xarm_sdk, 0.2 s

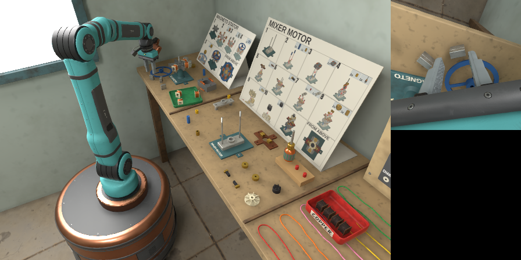R 193 521 60, 0 -1 -100, -84 55 -1, 40. Camera 545 -952 802, -7 78 -63, 100 3 -7
arm.set_servo_cartesian([192.7, 521.2, 60.0, -179.7, -0.2, -123.1])
arm.set_gripper_position(310)

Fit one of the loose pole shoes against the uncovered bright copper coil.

arm.set_servo_cartesian([189.2, 521.3, 51.6, -180.0, -0.2, -123.2])
